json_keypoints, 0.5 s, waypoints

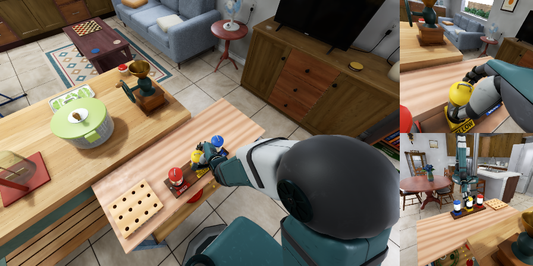R 181 472 132, -29 39 -87, 77 64 3, 62, tips 15 8 125, 24 85 126, 6 85 125. Base. Head 50 57. Camera -15 227 805, 35 42 -84, 77 -64 0
{"arm": {"points": [216.3, 425.2, 236.5, 149.6, 445.7, 130.5, 212.9, 498.0, 132.6], "thumb": [15.3, 8.2, 124.7], "index": [23.7, 85.3, 125.8], "middle": [6.2, 85.3, 125.1]}, "base": [0.0, 0.0, 0.000], "head": [0.872, 0.995]}

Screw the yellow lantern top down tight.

{"arm": {"points": [161.5, 472.1, 251.8, 175.4, 432.8, 132.0, 182.3, 514.4, 134.1], "thumb": [14.6, 6.9, 124.7], "index": [23.6, 85.1, 125.8], "middle": [6.1, 85.6, 125.1]}, "base": [-0.2, 0.0, 0.001]}
